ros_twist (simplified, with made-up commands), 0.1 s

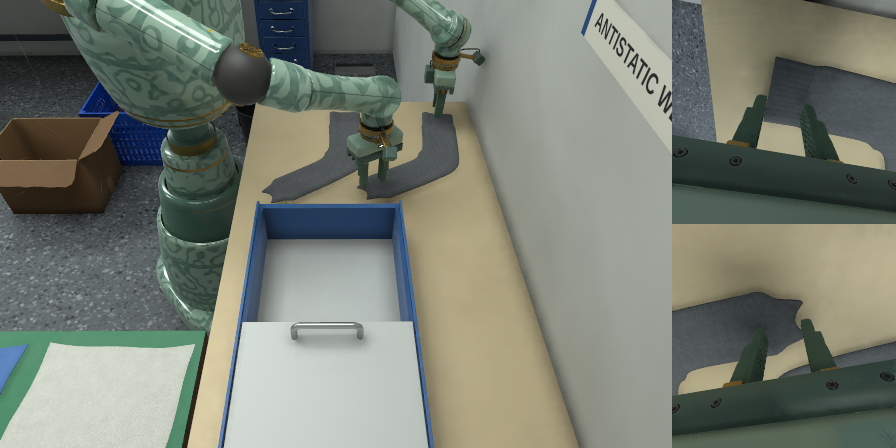R 507 -53 37, 0 0 -100, -65 -76 0, 38. L 581 278 37, -1 0 -100, 28 -96 0, 38. Base. Camera 733 -886 774, -25 65 -72, 94 35 -1

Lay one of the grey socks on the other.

right_twist: {linear: {x: 0.006, y: -0.001, z: -0.081}, angular: {x: 0.00, y: 0.00, z: 0.00}}
right_gripper: {position: 0.038}
left_twist: {linear: {x: 0.009, y: 0.007, z: -0.080}, angular: {x: -0.01, y: 0.01, z: -0.04}}
left_gripper: {position: 0.038}
cmd_vel: {linear: {x: 0.000, y: 0.000}, angular: {z: 0.00}}
